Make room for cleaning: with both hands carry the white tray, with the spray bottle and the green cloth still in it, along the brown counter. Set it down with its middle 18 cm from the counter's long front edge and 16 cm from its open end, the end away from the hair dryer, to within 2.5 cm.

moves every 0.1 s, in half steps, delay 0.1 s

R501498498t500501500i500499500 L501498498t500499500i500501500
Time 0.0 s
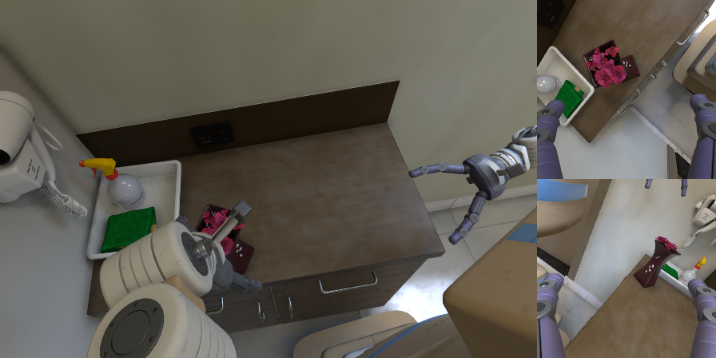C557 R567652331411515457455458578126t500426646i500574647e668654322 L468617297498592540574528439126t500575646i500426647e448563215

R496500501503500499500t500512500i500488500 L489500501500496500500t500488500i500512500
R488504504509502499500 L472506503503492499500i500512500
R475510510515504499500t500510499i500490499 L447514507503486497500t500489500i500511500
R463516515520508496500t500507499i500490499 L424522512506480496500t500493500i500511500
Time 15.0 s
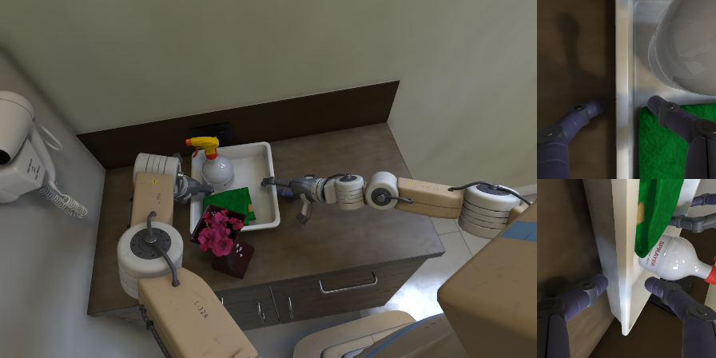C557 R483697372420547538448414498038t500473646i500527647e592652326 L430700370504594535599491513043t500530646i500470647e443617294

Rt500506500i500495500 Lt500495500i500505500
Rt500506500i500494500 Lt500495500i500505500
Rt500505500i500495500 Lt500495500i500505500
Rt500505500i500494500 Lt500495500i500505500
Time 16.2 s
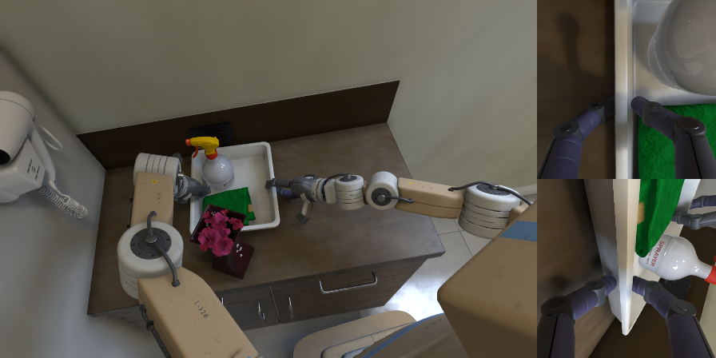C557 R483697372420547538448414498009t500482646i500507647e592652326 L430700370504594535599491513006t500512646i500489647e443617294

Rt500510497i500489495 Lt500499500i500504500
Ri500489495 Lt500492498i500508496
Rt500508497i500488494 Lt500484493i500519489
Rt500509496i500486493 Lt500477488i500528481
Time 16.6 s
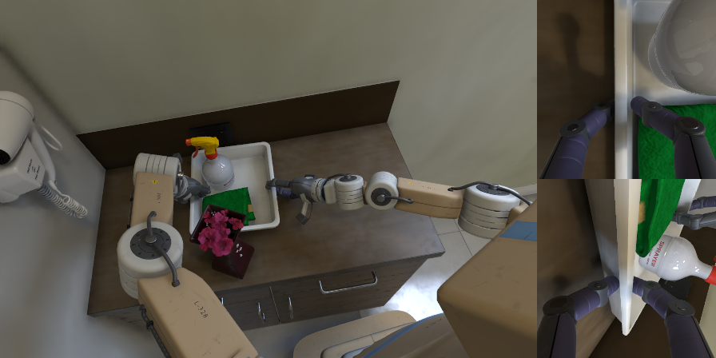C557 R483697372420547538448415498005t500485646i500506646e592652326 L430700370504594535599491513000t500511646i500495646e443617294

R505490498t500510496i500485492 L504490495t500477487i500529479
R508480494t500511496i500484492 L505480493t500477487i500530479
R509470493i500482491 L505470491
R508468490t500512495i500481490 L506466489i500530480
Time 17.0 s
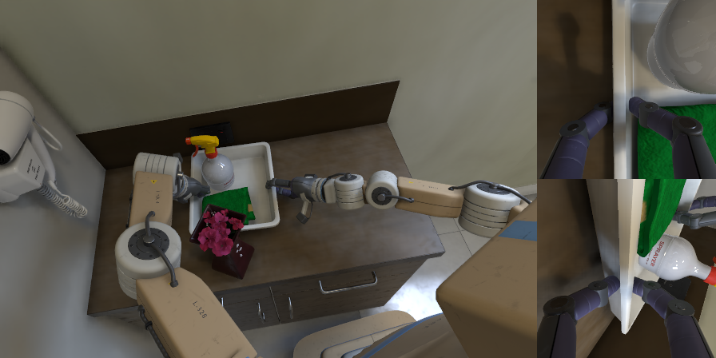C557 R483695372421548538448415498004t500486645i500506646e593652327 L430699370504594535599491513000t500509645i500496645e443616293

R508468490t500513495i500480489 L504468489
R505472491t500512495i500478488 L508472490
R504480495t500512495i500477487 L505478491
R503488497t500513494i500476485
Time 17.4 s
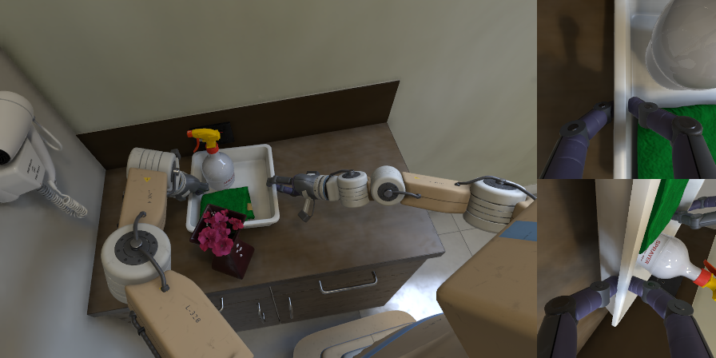C557 R484690370421548538448415498002t500487645i500506647e596652329 L431693369504593535599491513000t500508645i500495646e440612291

Rt500514494i500475484 Lt500479489i500532478
Rt500515494i500474484
Rt500515493i500472482
R503498497 L505498498
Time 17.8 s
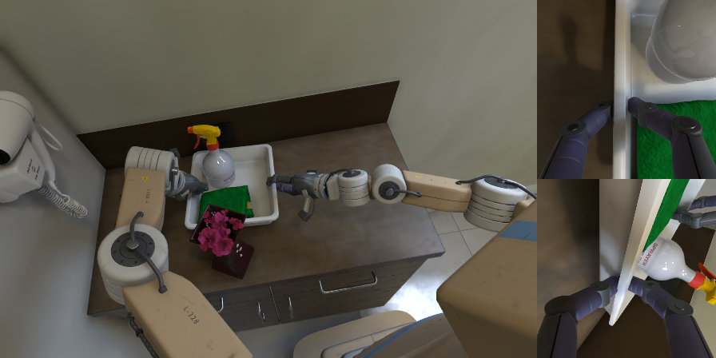C557 R484689370421548538448415498002t500488645i500506647e596651329 L431692368504594535599491513000t500508645i500495646e440612291

R505512498t500517492i500470480 L507510498
R509524499 L510524497
R520528503t500518491i500468478 L521528501
R533524503 L534522505502502501500
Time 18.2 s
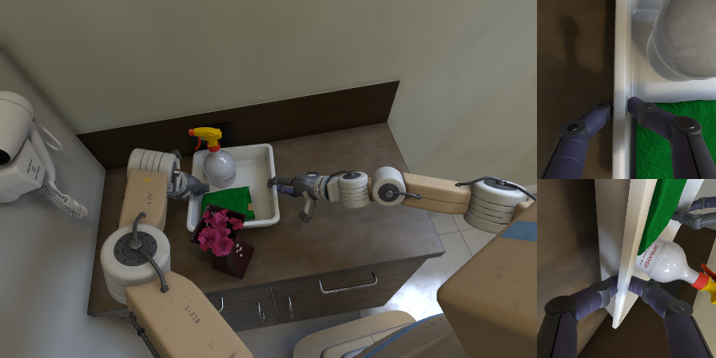C557 R485692370421548538448415498002t500488645i500506647e596652328 L431695368504593535599491513000t500507645i500495646e440613291

R542512494499508502500t500519491i500466476e537518504 L544510509501508503500
R543502479499516502500e540524501 L546502508499516502500
R539498467499522502500e532530492 L542496506498522499500
R533498461499524504500e520532484 L538496507498526499500
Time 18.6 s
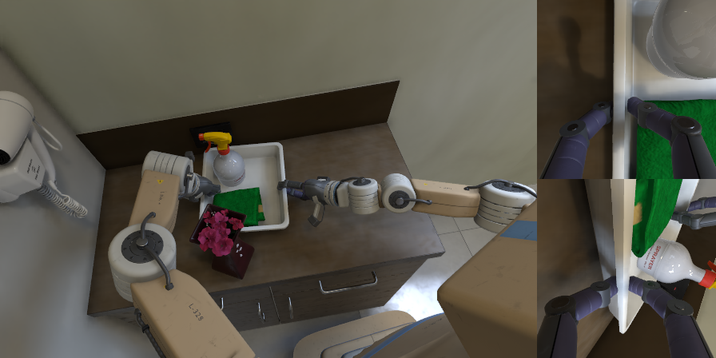C557 R493695369424548544447415501002t500488644i500506647e605658329 L440698371506593535599491505000t500507645i500494646e443615294

R526498454499528504500e509528480 L536498506500528500500
R524498455499528504500 L534498505499526502500
R516498461499524502500 L527496503499522502500e523496519
R512498470499518502500 L521496501499518502500e519494517
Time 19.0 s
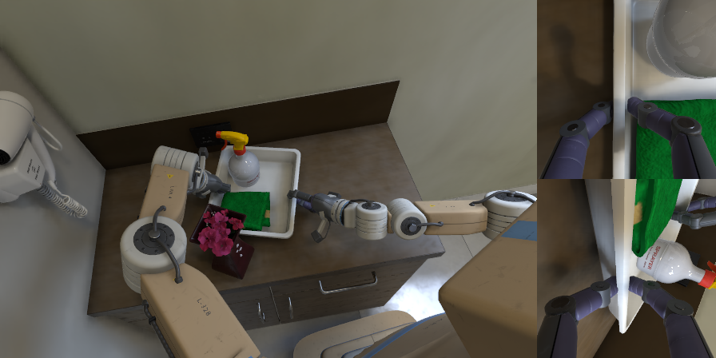C557 R498695362432548556448415510002t500488644i500506647e606662326 L446698373512593534599491489000t500507645i500495646e445615296

R506498483 L513496500e515498512
R505498491499504504500 L507496498500504500500e510504508
Le506504506
hold
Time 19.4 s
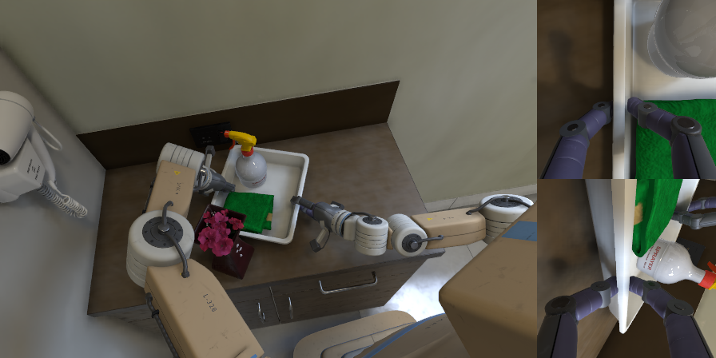C557 R500695358437548561449415514002t500488644i500506647e605663325 L449698373515593533598491481000t500507645i500494646e447614297

R501498498
hold
hold
hold
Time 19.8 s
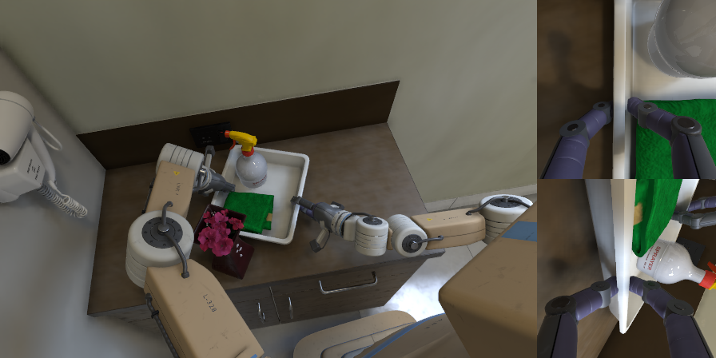C557 R500695358437548561449415514002t500488644i500506647e605663325 L449698373515593533598491481000t500507645i500494646e447614297

L501498496
hold
Ri500465475
hold
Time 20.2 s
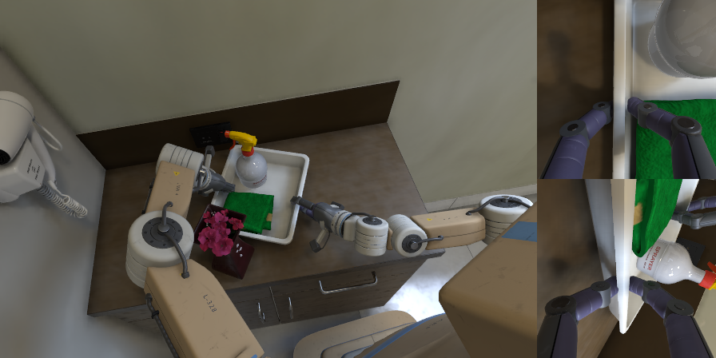C557 R500695358437548561449415514002t500488644i500506647e605663325 L449698373515593533598491481000t500507645i500495646e447614297

R503498499
L501498496
Rt500509496i500480489
Rt500499500i500499500
Rt500498500i500502500
Rt500496500i500504500
Rt500488501i500515499
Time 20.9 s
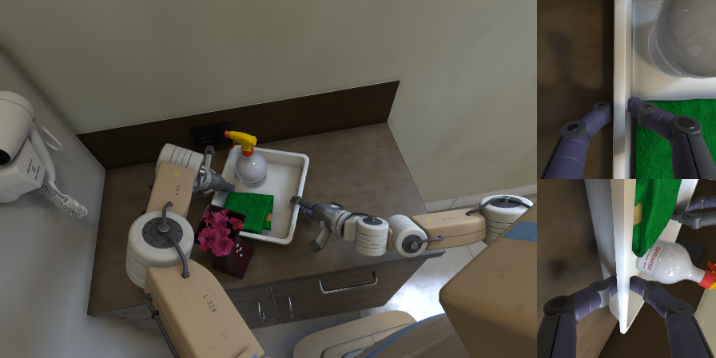C557 R500695358437548561450415514005t500487644i500509648e605663325 L448698373515593533598491481000t500507645i500495646e447614297

Rt500481501i500522498
Rt500488501i500518499 Lt500480489
Rt500497501i500508500
hold
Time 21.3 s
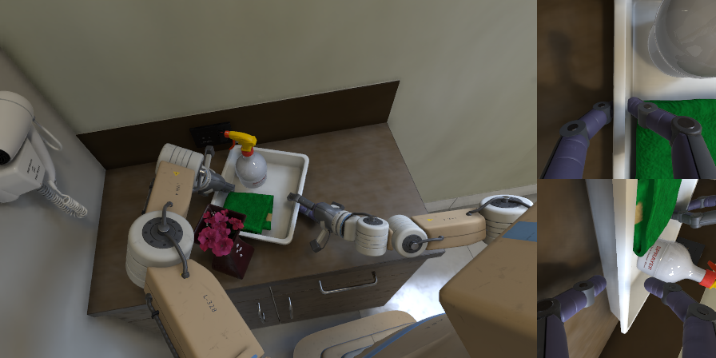C557 R500696358436547561450414515041t500471646i500528646e605663325 L448698373515593533598491481000t500507645i500495646e447614297

hold
Ri500499500
hold
R507496505497494501500
R514492515493484502500
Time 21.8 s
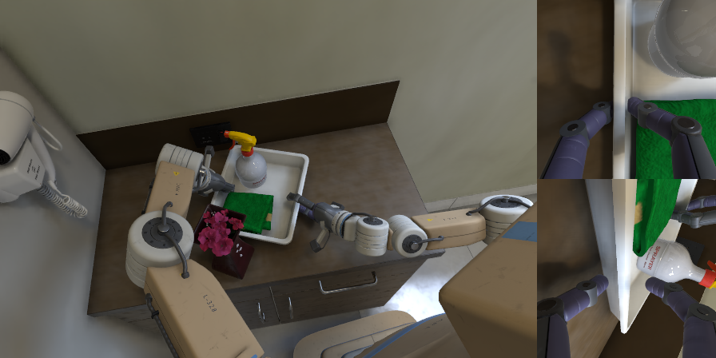C557 R500695358436547561450414514038t500473646i500528646e605663325 L448698373515593533598491481000t500507645i500495646e447614297

R522492533487476502500
R525492551482468502500
R523498561480466502500
R516502565480466502500
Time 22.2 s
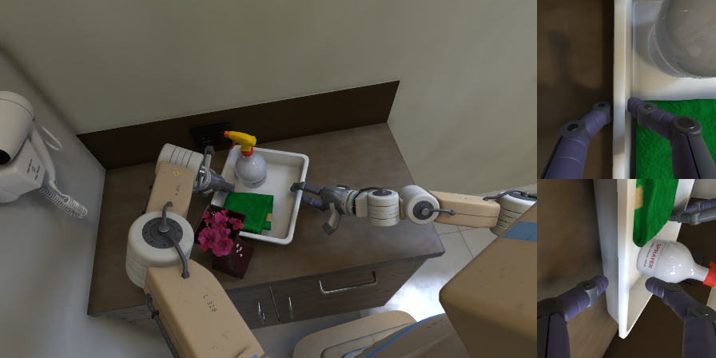C557 R503695366426551543449415513038t500473646i500528646e613663327 L448698373515593533598491481000t500507645i500495646e447614297

R508506558482468502500
R501504539487476502500
R501502522491486501500
R501498509496494501500
